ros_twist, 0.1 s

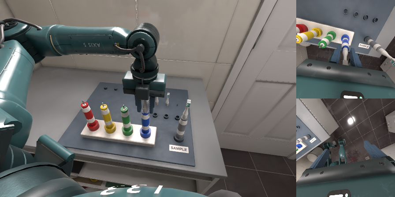R 395 -271 341, 0 0 -100, 0 -100 0, 110. L 361 191 173, 1 0 -100, 34 -94 0, 28. Base. Head 29 42. Camera 103 40 486, 65 36 -67, 48 -88 0

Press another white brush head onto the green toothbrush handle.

right_twist: {linear: {x: 0.000, y: 0.000, z: 0.000}, angular: {x: 0.00, y: 0.00, z: 0.00}}
right_gripper: {position: 0.110}
left_twist: {linear: {x: 0.000, y: 0.000, z: 0.024}, angular: {x: 0.00, y: 0.00, z: 0.00}}
left_gripper: {position: 0.030}
cmd_vel: {linear: {x: 0.000, y: 0.000}, angular: {z: 0.00}}
head: {pan: 0.00, tilt: 0.00}
